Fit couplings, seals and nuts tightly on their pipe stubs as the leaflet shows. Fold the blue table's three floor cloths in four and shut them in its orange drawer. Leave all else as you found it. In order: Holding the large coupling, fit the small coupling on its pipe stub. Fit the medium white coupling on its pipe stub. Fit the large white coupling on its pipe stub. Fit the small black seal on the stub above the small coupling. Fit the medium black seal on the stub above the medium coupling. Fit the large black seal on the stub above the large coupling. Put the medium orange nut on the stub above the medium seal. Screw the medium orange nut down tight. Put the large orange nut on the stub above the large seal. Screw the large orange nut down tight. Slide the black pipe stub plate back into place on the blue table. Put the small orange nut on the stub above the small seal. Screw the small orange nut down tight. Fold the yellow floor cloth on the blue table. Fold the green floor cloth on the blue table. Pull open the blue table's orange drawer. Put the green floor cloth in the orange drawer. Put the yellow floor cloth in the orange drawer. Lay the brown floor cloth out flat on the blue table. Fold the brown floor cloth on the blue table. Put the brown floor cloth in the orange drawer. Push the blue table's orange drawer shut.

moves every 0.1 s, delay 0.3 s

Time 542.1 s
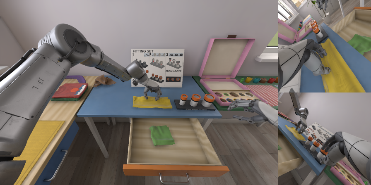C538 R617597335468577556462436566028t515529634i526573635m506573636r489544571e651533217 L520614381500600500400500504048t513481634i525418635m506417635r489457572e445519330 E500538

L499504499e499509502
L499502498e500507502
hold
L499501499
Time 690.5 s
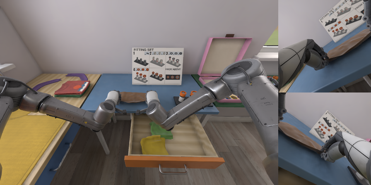C538 R516617379501584554501446584000t518545633i526558635m506558634r488547560e591544328 L465617379500584554499554416000t518455633i525440635m507441634r489454561e385552316 E500538

R500498500t500506498i499496499m500498499r501499501 L500498500t500494499i500504499m500502499r500500501
R500498501t500501500i499499500m501500500r501498505 L500498501t500499500i500502499m500500499r500502505
R500498502t499494501i499505500m500506501r501496508 L500498502t499507501i500496500m500494501r500500507
R500498502t499495501i500503500m500503501r500497508 L501497502t499505501i500498500m500498501r500502509
R501497501t499493501i500505500m500505501r500500506 L501497501t499507501i500496501m500496501r500501505
R501497501t500498500i500501500m500501500 L500497501t500502500i500499500m500499500r500501503
R500497502t499496500i500504500m500504500 L500497502t499504500i500496500m500496500
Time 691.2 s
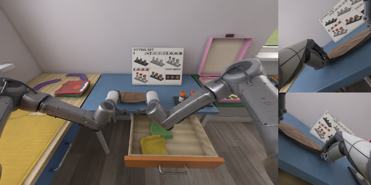C538 R516617379501584554500446584000t517543633i525559635m507559635r490544565e591544328 L464617380500584554499554416001t517457633i525440635m507440634r489455565e385552316 E500538

Rt499494500i500507500m500507500 L500497502t499507500i500493500m500493500
R500498497t499492500i500508500m500508500 L501498497t499508500i500492500m500493500
R501498491 L500498491t499505500i500495500m500495500
R501499487e501501500 L500498487
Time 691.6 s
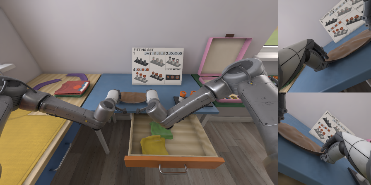C538 R515616380501584555500445584010t516537634i525564635m507564635r490544571e591543328 L464616381500584554499554416011t516463634i525436635m507436635r489456571e385552316 E500538

R501499486e500501500 L500498487
R500498487e499500500 L501498488e500500499
R500496489e500498500 L501497488500501500500e500497498
R501489492499500500500e502491499 L500491492499502500500
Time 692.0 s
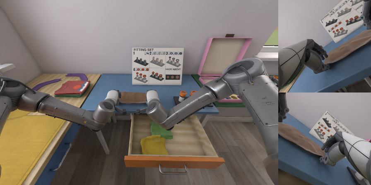C538 R516615378501584554501446584025t515530634i525571635m507571635r490544571e592543328 L464615378500584554499554416026t515470634i526428635m507428635r489456571e384552315 E500538

R502480496498500500500e505483497 L500483497498503500500
R502475499498500500500 L500478500498504500500
R502473500498500500500 L500476501498504500500
R504474501497500500500 L501477502497505500500t499504500i500496500m500496500
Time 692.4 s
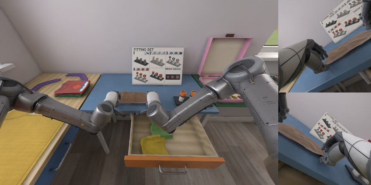C538 R516613373500584554500446584026t515530634i525572635m507571635r490544571e592541327 L465614374501584554498554416026t515470634i526428635m507428635r489456571e383550314 E500538

R507475502497499500500e513478490 L504479503497506500500t499507500i500493500m500493500
R514476504497496500500e520476485 L505483503497510501500t498509500i500491500m500491500
R521475507497493500500 L505487503497514501500
R526474508497491500500 L505489504498516501500
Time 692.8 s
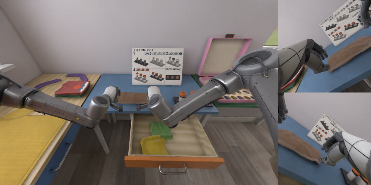C538 R517603374500586551500449586026t515530634i525572635m507571635r490544571e596534325 L465605375504586551493551414028t515471634i526427635m507427635r489456571e380543312 E500538

R529476508496490500500 L506491505498517501500e491488489
R530476509496490499500 L507491505498518501500i500499500
R530477510496490499500e532483467 L507491505497518501500
R529477509496490500500e528484468 L507491505497517501500
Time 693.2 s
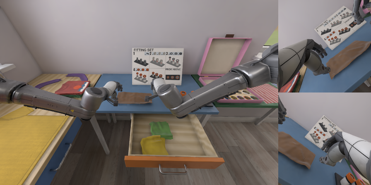C538 R524594376497588547493453588026t515530634i525572635m507571635r490544571e607524317 L467600376511588546477547415045t514480634i526419635m507418635r489456571e376537307 E500538

R530478509496490500500e525486469 L507491506497517501500
R532480507496490500500e522489470 L507492506497517501500
R532481506496490500500e518490472 L507492506497517501500
R532485503497489499500e516490473 L508493506497517501500
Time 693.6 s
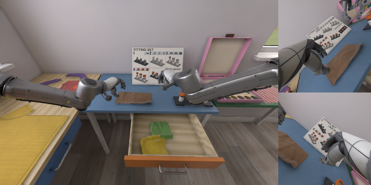C538 R536584380491591541479458588026t515530634i525572635m507571635r490544571e621516303 L470596378520590539456543422046t513480634i526418635m507418635r489456571e374531304 E500538

R533488502497487498500 L508494506498517501500
R534490500497487498500 L508496506498517502500
R533491499497487498500 L507496505498517504500
R533492498497486498500 L508497505497516505500
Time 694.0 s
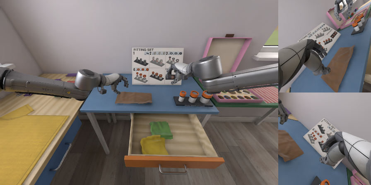C538 R549577383487593534465463586026t515530634i525572635m507571635r490544571e629511290 L474593381526592529437539433046t513480634i526418635m507418635r489456571e375527304 E500538

R533491499497486498500 L507498505498516505500
R532491499497487498500e492483496 L507499505498515505500
R530493497497488498500e501500499 L506500504498514505500
R533500495495489497500e505508501 L507500505498514505500
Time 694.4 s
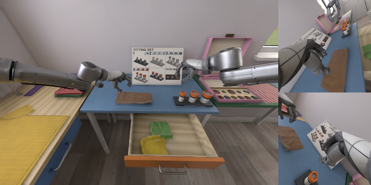C538 R562574383483595527448468579026t515530634i525572635m507571635r490544571e631504281 L477592383527594519420533450046t513480634i526418635m507418635r489456571e381523308 E500538

R533496497496488498500e504510503 L508500505498515505500
R528495498496489498500e503511505 L508501505498515505500
R515497498e501508506 L508501504498516505500
R504499499499498499500 L507501504498516506500
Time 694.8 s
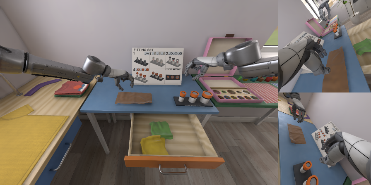C538 R576571382481596521433472569026t515530634i525572635m507572635r490544571e631501278 L480593385524596511409526467046t513480634i526418635m507418635r489456571e390519314 E500538

L507501505498516506500
L507500505499513505500
L504500502499507503500
L501499500500502501500
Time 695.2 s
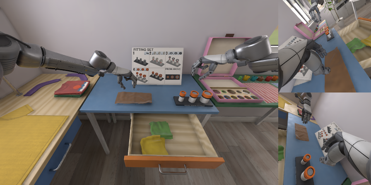C538 R583570381481597516426475563026t515530634i525572635m507572635r490544571e633504278 L483593387518598503402518489046t513480634i526418635m507418635r489456571e401519320 E500538

R498498498
hold
hold
L499499499
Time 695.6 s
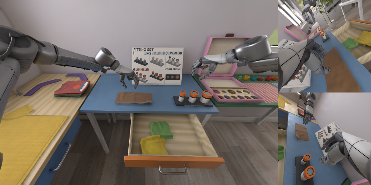C538 R583570381481597516426475563026t515530634i525572635m507572635r490544571e632504278 L485594388513599500401513501046t513480634i526418635m507418635r489456571e408519323 E500538

R498499499 L498499498
hold
hold
hold
L502510500500501502500
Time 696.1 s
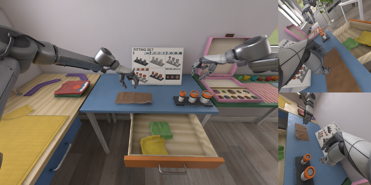C538 R583570381481597516426475563026t515530634i525572635m507572635r490544571e632504278 L485594388514599500401514501046t513480634i526418635m507418635r489456571e408519323 E500538

L506521502500501504500
L508526503500501505500
L507526502500501505500
L507526502501501505500
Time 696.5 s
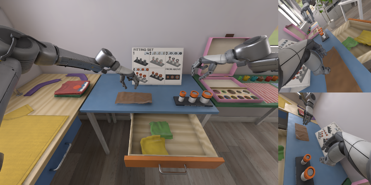C538 R583570381481597516426475563026t515530634i525572635m507572635r490544571e633504278 L485597388512599500401512501046t513480634i526418635m507418635r489456571e409520324 E500538

L507524502501501505500
L506521502
L504518500500500502500
L502513499
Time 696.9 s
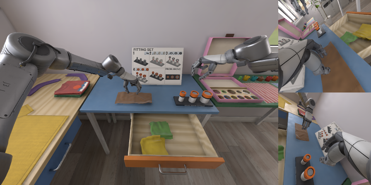C538 R583570381481597516426476563026t515530634i525572635m507572635r490544571e632504278 L489608390505600500400505503046t513480634i526418635m507418635r489456571e415525327 E500538

L501509499
L500507499
L499506499
L499505499
